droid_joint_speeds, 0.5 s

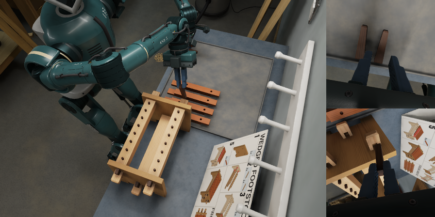R joints 118 5 -109 89 98 -101 -12, 466 -55 1077, 24 -48 -85, 97 3 26, 11. L joints 62 69 -75 120 76 -85 49, 375 294 882, 1 0 -100, -1 -100 0, 30. Torso joints 401. Base. Camera 663 -594 1863, -24 46 -86, 93 37 -7

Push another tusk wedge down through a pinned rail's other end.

[-0.05, 0.12, -0.05, 0.15, -0.07, 0.06, 0.06, 1.00, -0.11, -0.12, -0.06, -0.19, -0.13, 0.13, -0.03, 0.73, 0.000, 0.000, 0.000, 0.000]
